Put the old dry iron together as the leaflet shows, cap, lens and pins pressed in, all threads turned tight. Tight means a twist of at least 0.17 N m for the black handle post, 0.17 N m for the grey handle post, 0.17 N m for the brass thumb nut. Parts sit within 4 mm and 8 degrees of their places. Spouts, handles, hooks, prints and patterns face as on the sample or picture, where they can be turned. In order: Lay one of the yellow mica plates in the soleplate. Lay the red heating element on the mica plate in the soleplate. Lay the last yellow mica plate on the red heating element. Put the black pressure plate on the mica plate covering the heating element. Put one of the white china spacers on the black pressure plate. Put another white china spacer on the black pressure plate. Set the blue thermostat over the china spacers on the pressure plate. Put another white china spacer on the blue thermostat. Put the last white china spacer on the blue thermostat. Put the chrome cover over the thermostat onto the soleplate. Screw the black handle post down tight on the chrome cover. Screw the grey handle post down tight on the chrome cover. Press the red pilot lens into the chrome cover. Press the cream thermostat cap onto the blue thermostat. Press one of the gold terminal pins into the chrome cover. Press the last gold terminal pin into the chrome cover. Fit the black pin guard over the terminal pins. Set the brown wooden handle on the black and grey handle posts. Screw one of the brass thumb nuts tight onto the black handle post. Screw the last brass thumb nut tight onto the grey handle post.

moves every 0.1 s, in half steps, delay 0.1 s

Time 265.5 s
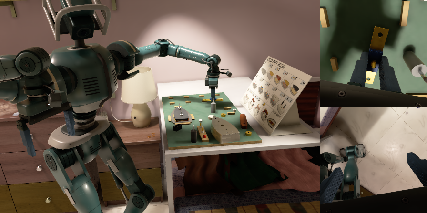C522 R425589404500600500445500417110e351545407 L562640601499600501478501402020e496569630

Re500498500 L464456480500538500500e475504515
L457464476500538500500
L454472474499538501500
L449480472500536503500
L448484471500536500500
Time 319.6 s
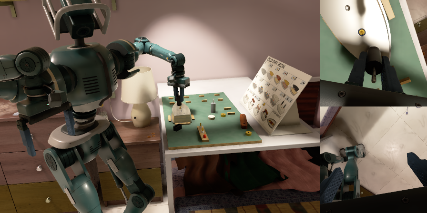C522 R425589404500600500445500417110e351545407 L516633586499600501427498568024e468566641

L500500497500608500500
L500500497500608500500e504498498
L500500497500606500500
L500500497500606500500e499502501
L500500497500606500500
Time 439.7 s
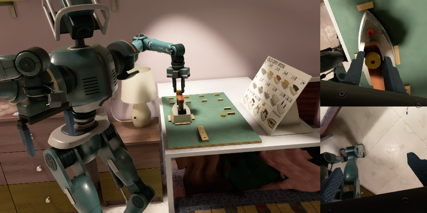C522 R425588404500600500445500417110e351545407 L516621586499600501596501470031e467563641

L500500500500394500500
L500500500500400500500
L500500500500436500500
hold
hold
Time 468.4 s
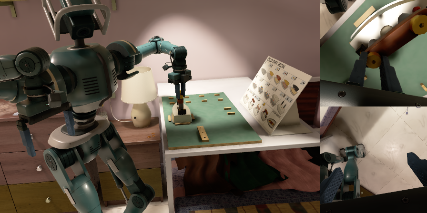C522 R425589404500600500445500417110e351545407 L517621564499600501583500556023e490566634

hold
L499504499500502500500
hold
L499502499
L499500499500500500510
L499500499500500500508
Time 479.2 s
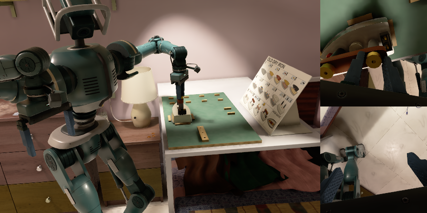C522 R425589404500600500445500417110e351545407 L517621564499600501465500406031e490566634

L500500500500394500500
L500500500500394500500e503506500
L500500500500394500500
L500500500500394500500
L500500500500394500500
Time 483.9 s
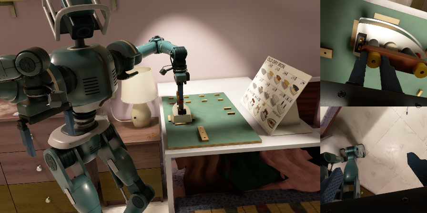C522 R425589404500600500445500417110e351545407 L517621564499600501502499600023e490566633

L500500500500606500500
L500500500500606500500
L500500500500600500500
L500500500500562500500
L500500500500522500500
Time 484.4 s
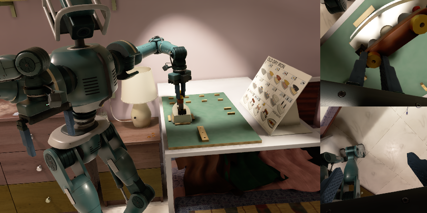C522 R425589404500600500445500417110e351545407 L517621564500600501583500555023e490566634

hold
hold
L500500500500500500510
L500500500500500500508
hold
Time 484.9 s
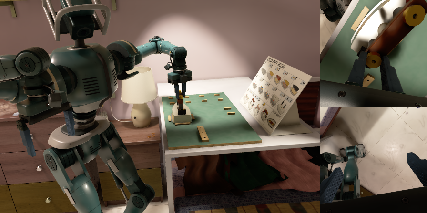C522 R425589404500600500445500417110e351545407 L517621564500600501588500547029e490566634

hold
L500500500500492500500
L500500500500456500500
L500500500500418500500
L500500500500398500500
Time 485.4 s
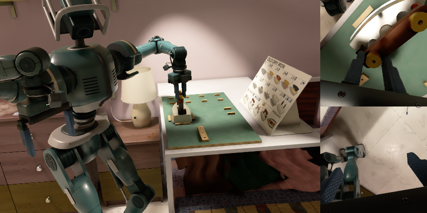C522 R425589404500600500445500417110e351545407 L517621564499600501570499572031e490566634

L500500500500394500500
L500500500500394500500
L500500500500394500500e501504501
L500500500500394500500
L500500500500394500500
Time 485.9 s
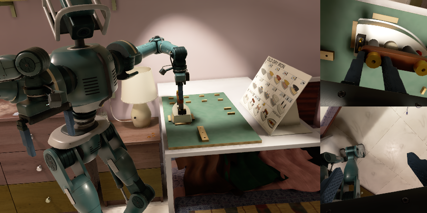C522 R425589404500600500445500417110e351545407 L517621564499600502488498599031e490566633

L500500500500394500500
L501500499499394499500
L500500500499394499500
L500500500500394500500e500504503
L500500500500394500500
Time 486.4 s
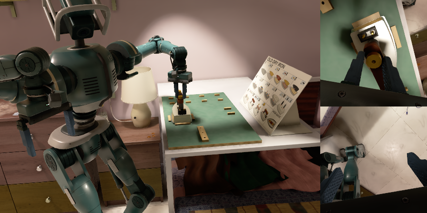C522 R425589404500600500445500417110e351545407 L517621564499600501407499536031e490566634

L500500500500394500500
L500500500500394500500
L500500500500394500500
L500500500500394500500
L500500500500394500500
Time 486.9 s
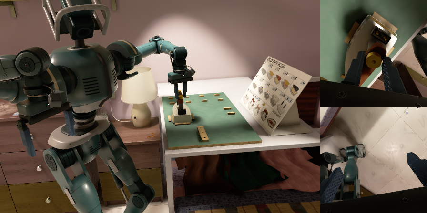C522 R425589404500600500445500417110e351545407 L517621564499600501413500450031e490566634

L500500500500394500500e501504501
L500500500500394500500
L500500500500394500500
L499500499500394500500
L500500500500394500500
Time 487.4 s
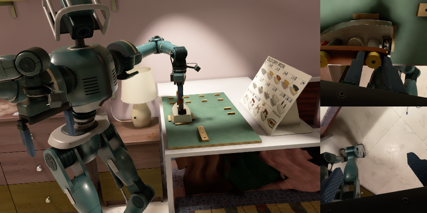C522 R425589404500600500445500417110e351545407 L517621564499600501493501400031e490566634

L500500500500394500500
L500500500500394500500
L500500500500394500500e501506501
L500500500500394500500
L500500500500394500500
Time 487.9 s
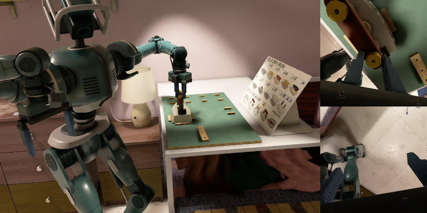C522 R425589404500600500445500417110e351545407 L517621564499600501580501439031e490566634

L500500500500394500500
L500500500500400500500
L500500500500438500500
L500500500500478500500
hold
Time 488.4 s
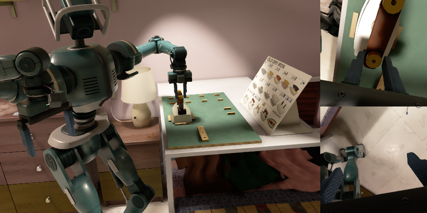C522 R425589404500600500445500417110e351545407 L517621564500600501599500512031e490566634

L500500500501500501484
hold
L500500500500500500500
hold
hold
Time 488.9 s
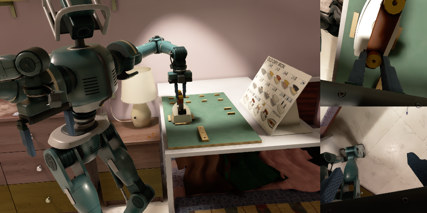C522 R425589404500600500445500417110e351545407 L517621564499600501599501512024e490566633

hold
L500500500500544500500
L500500500500588500500
L500500500500604500500
L500500500500606500500
L500500500500606500500e500506503
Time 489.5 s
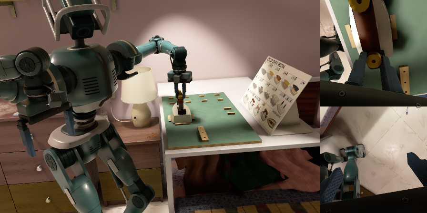C522 R425589404500600500445500417110e351545407 L517621564499600501588501453024e490565633

L500500500500606500500
L500500500500606500500
L500500500500606500500
L501500499500606500500
L501500499500608500500
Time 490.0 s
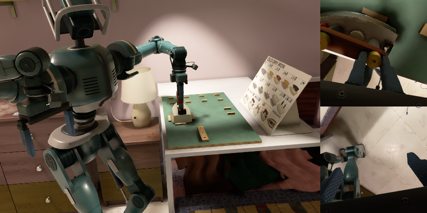C522 R425589404500600500445500417110e351545407 L517621564499600501510501401024e490566634

L501500499500608500500
L501500499500606500500
L501500499500606500500
L501500499500606500500e503508503
L501500499500606500500
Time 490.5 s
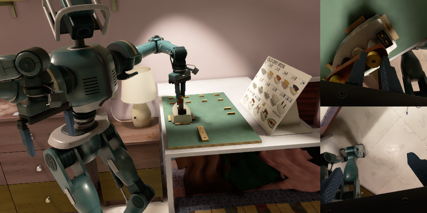C522 R425588404500600500445500417110e351545407 L517621564499600501422500437024e490565634

L501500499500606500500
L501500499500606500500
L501500499500606500500
L500500497500606500500
L500500497500606500500
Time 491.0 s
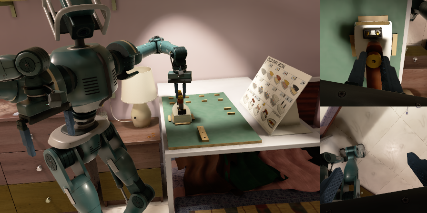C522 R425588404500600500445500417110e351545407 L517621564499600501405499530024e490566634

L499500499500608500500
L499500499500608500500
L499500499500606500500
L499500499500606500500e503506500
L499500499500606500500
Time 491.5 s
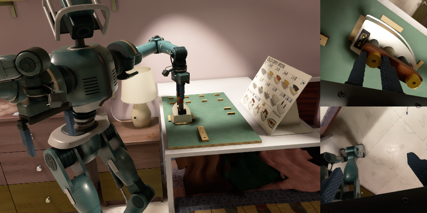C522 R425589404500600500445500417110e351545407 L517621564499600501472499596024e490565634

L500500500500608500500
L500502500500608500500
L501502499500606500500
L500502500500608500500
L500502500500602500500
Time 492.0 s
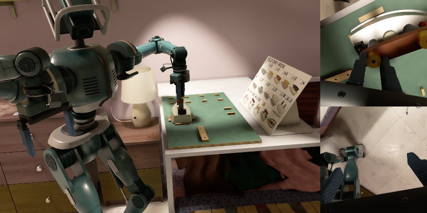C522 R425588404500600500445500417110e351545407 L517621564499600501564500577024e490566634

L500500500500566500500
L500500500500528500500
hold
hold
L500500500500500500510
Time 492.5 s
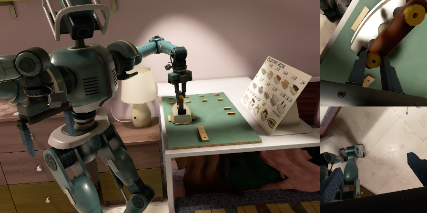C522 R425589404500600500445500417110e351545407 L517621564499600501589500546024e490566634

L500500500500500500507
hold
hold
L500500500500492500500
L500500500500458500500
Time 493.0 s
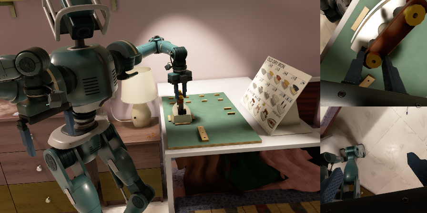C522 R425589404500600500445500417110e351545407 L517621564499600501588500547031e490566634

L500500500500424500500
L500500500500406500500e501504501
L500500500500402500500
L500500500500402500500
L500502500500402500500
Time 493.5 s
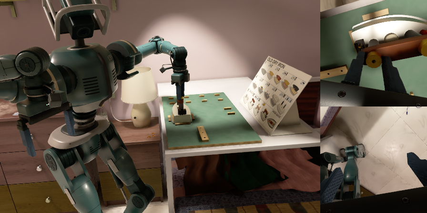C522 R425588404500600500445500417110e351545407 L517621564499600501533499594031e490566634

L500500500500400500500
L500500500500400500500
L500500500500402500500
L500500500500402500500e501506501
L500500500500402500500
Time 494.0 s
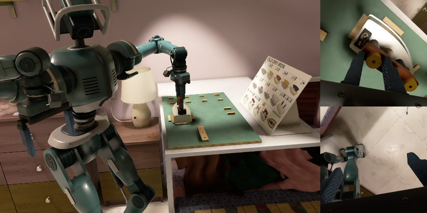C522 R425589404500600500445500417110e351545407 L517621564499600501445499584031e490565634

L501500499500402500500
L500500500500402500500
L500500500500402500500
L500500500500402500500
L500500500500408500500
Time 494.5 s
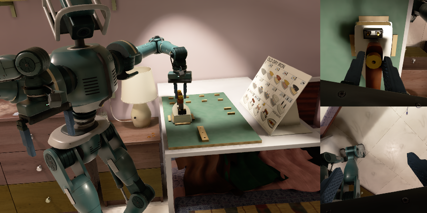C522 R425589404500600500445500417110e351545407 L517621564499600501400499508031e490566633

L500500500500442500500
L500500500500478500500
hold
L500500500500500500484
hold
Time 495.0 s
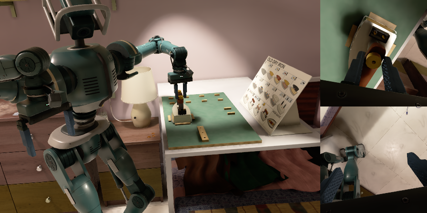C522 R425589404500600500445500417110e351545407 L517621564499600501404499472031e490565634

hold
hold
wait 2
L500500500500534500500
L500500500500570500500
L500500500500586500500e501504501
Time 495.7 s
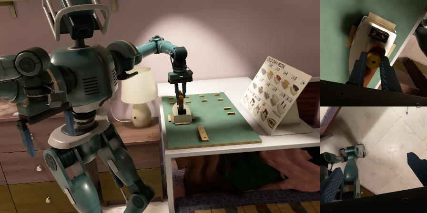C522 R425589404500600500445500417110e351545407 L517621564499600501402499480023e490565634

L500500500500588500500
L500500500500588500500
L500500500500580500500
L501500499500548500500
L501500499500520500500
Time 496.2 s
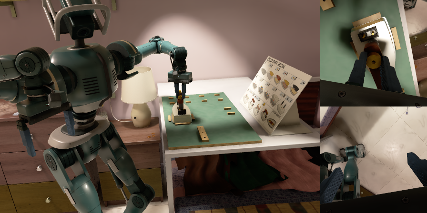C522 R425589404500600500445500417110e351545407 L517621564499600501416499554023e490566634

hold
hold
L500500500500504500510
L501500499500504500509
hold
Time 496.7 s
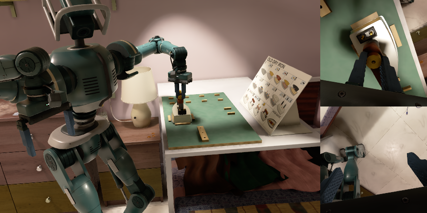C522 R425589404500600500445500417110e351545407 L517621564499600501419498559024e490566633

L500500500
L499498501
L499490501
L500478503
L499460510
